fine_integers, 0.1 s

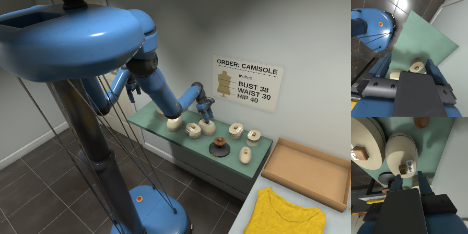R 551 -225 907, -1 -39 -92, 100 1 -2, 43. L 408 280 1009, 4 -2 -100, 95 32 3, 94. Base. Camera -400 -753 1778, 60 51 -61, 59 -80 -10
55093,-22497,90698,19996,20198,-4168,4343,40789,28030,100881,18105,25160,83,9400,0,0,0

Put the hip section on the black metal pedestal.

55218,-21925,91807,20014,20169,-4004,6486,40546,28048,100969,18091,25141,105,9400,-28,-3,2
